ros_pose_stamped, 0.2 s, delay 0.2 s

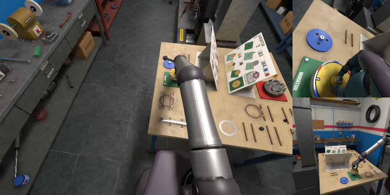R 780 215 100, -1 2 -100, 100 -8 -1, 10, tips 15 29 124, 15 63 125, 7 45 63, -10 43 56, -22 41 51. Base. Camera 9 179 907, 50 18 -85, 34 -94 0
pose: {position: {x: 0.7799, y: 0.2152, z: 0.1005}, orientation: {x: -0.736, y: -0.677, z: -0.004, w: 0.011}}
gripper: {position: 0.0101}
thumb: {thumb_x: 0.0149, thumb_y: 0.0288, thumb_z: 0.1242}
index: {index_x: 0.0152, index_y: 0.0627, index_z: 0.1253}
middle: {middle_x: 0.0065, middle_y: 0.0451, middle_z: 0.0628}
ring: {ring_x: -0.0104, ring_y: 0.0429, ring_z: 0.0559}
little: {little_x: -0.0218, little_y: 0.0414, little_z: 0.0509}
base: {forward: 0.0000, left: 0.0000, turn_left: 0.000}

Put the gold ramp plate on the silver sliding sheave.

pose: {position: {x: 0.7794, y: 0.2154, z: 0.0962}, orientation: {x: -0.734, y: -0.679, z: -0.002, w: 0.012}}
gripper: {position: 0.0000}
thumb: {thumb_x: 0.0169, thumb_y: 0.0427, thumb_z: 0.1203}
index: {index_x: 0.0177, index_y: 0.0482, index_z: 0.1209}
middle: {middle_x: 0.0065, middle_y: 0.0452, middle_z: 0.0628}
ring: {ring_x: -0.0106, ring_y: 0.0432, ring_z: 0.0557}
little: {little_x: -0.0211, little_y: 0.0406, little_z: 0.0517}
base: {forward: 0.0000, left: 0.0001, turn_left: 0.000}
